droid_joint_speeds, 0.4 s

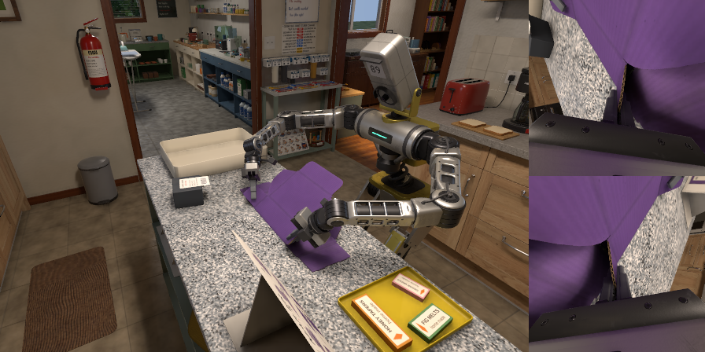R joints 81 43 -86 78 -71 51 -123, 585 -139 875, 29 60 -74, 42 62 67, 2. L joints 78 42 -82 75 -71 54 -127, 589 145 875, 28 -61 -74, -41 63 -67, 2. Torso joints 332. Base. Camera 1037 826 1529, -41 -78 -47, -89 46 -1

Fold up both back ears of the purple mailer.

[-0.11, -0.15, 0.16, -0.51, 0.54, 0.34, 0.32, 1.00, -0.08, -0.17, 0.14, -0.54, 0.51, 0.36, 0.35, 1.00, 0.001, 0.000, 0.000, 0.000]
